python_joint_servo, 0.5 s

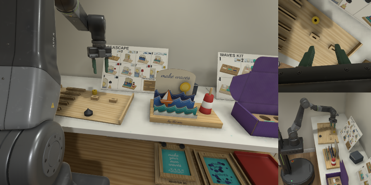R joints -11 36 71 0 73 156, 606 43 162, 0 -1 -100, 59 -81 1, 50. Torso joints 442. Base. Camera -99 -218 377, 91 7 -41, 10 -99 5
arm.servo_j([-0.200, 0.631, 1.238, -0.006, 1.272, 2.717])
arm.gripper.move(0.050)
torso.move(0.442)
base.move(0.000, 0.000, 0.000)

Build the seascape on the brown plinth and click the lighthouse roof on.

arm.servo_j([-0.288, 0.797, 1.202, -0.002, 1.142, 2.786])
